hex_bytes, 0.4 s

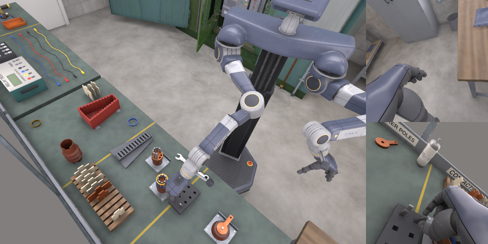R 26 982 353, -6 100 -4, -75 -7 -66, 4, tips 15 33 124, 16 61 126, 6 44 74, -10 40 66, -21 39 59. L 583 802 389, -9 99 -8, -98 -7 18, 96, tips 15 12 123, 21 -106 124, 4 -106 125, -13 -107 122, -28 -104 102. Base. Camera 1051, 5 78 62, 100 -6 0

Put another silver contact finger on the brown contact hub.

800800800800800800FFF7F78578018097877F8800800800800800800800800800800800800800800800000800800800800800800800800800800800800800800800800800800
